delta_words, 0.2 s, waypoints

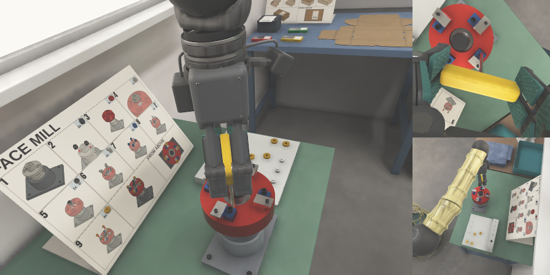R -5 248 265, 0 100 0, 1 0 -100, 83. Base. Camera 522, -8 61 79, 99 14 0

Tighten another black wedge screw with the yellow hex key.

R left 2 down 2 cw 10 close 10 B500500500
